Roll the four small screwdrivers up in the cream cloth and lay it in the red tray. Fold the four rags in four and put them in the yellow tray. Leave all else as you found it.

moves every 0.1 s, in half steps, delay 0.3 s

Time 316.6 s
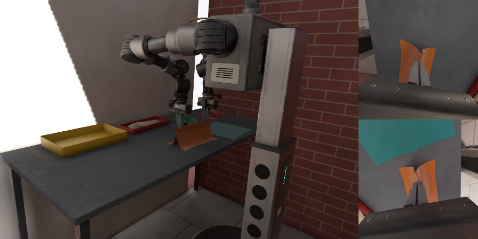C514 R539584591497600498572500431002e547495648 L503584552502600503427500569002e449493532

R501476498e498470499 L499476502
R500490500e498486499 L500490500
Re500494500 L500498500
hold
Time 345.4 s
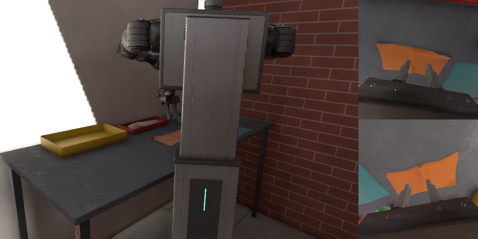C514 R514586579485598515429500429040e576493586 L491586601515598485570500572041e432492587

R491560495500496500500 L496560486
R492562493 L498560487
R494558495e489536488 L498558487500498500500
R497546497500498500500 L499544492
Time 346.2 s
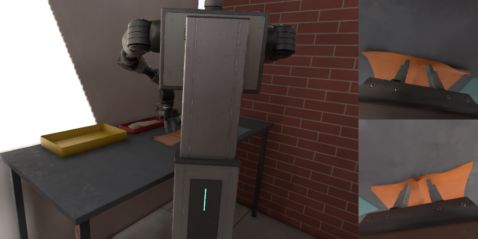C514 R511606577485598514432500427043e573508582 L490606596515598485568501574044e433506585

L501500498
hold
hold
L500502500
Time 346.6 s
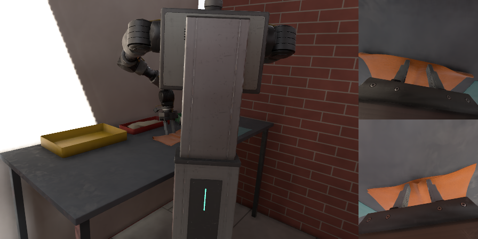C514 R511607577485598514432500426043e573510582 L490607596515598486568500574044e433507585

R500504500 L500506500
R500508500 L501508498
R500510500 L501508498
R499508502500500500496 L501510498500500500494
R499510502
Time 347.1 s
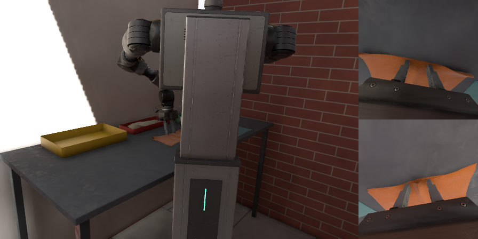C514 R511608577485598514432500426042e573510582 L490608596515598486568500574044e433507584

hold
R500508500 L500508500
R500508500500500500494 L500508500500500500495
hold
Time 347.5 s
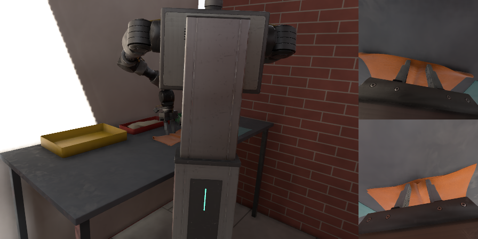C514 R511608577485598514432500426039e573510582 L490608596515598486567500574038e433507584

hold
hold
R502508501500500500495 L498508499498500499494
hold
hold
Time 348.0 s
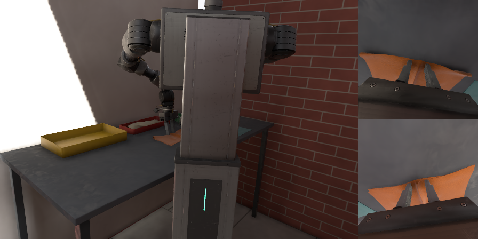C514 R511608577485598514433500426033e573510582 L491608596515598487567500574034e433507584

hold
R502510501500500500494 L498510499500500500495
hold
hold
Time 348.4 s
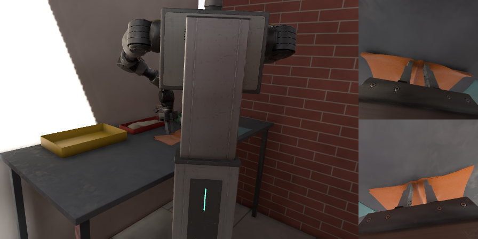C514 R511608577485598514433500426028e573510582 L491608596516598486567500574028e433507584

R500508500 L500508500
R500508500498500499495 L500508500499500502494
hold
R502510501 L498510499
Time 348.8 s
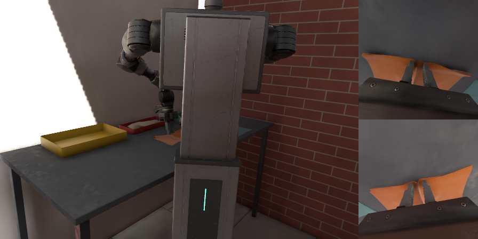C514 R511608577484598514433500426022e573510582 L490608596516598486567499574023e432507584

hold
R502508501500502500494 L498508499500500500495
hold
R500508500500500500500
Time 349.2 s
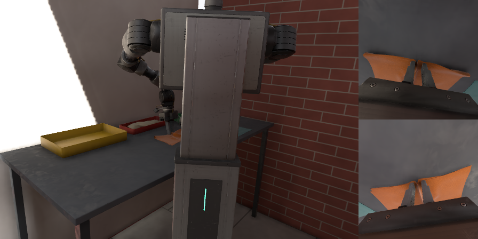C514 R511608577485598514433500426018e573510582 L491608596515598486567500574018e433507584

R500510500
R500510500500500500494 L500510500498500499494
R502508501500500500494 L500510500498500499494
R503508500500500500495
R502510501
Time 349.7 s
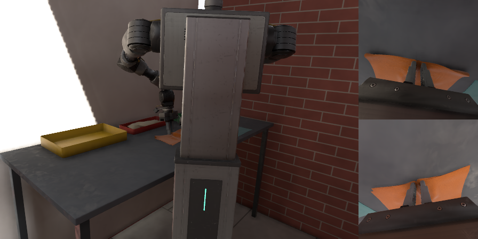C514 R511608577485598514432500426012e573510582 L491608595515598486567500574013e433507584

L500508500
hold
hold
hold
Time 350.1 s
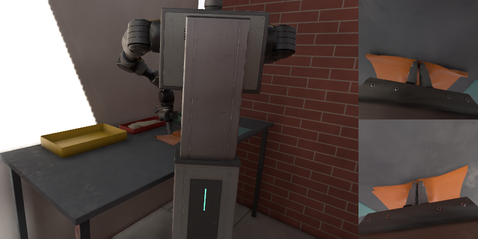C514 R511608577484598514432500426002e573510582 L491608595516598486567500574008e433507584

R503508500 L500510500
hold
R502510501
L497508500
hold
L500510500
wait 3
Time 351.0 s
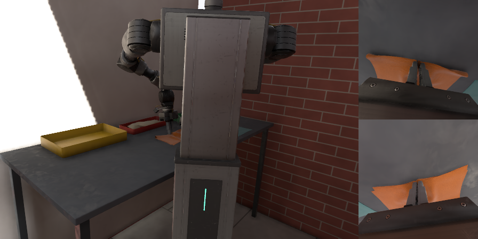C514 R511608577484598514432500426002e573510582 L491608595516598486567500574008e432507584

hold
R503508500 L499508502
hold
R502510501
L498510499
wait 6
R503508500
hold
R502510501
L500508500
hold
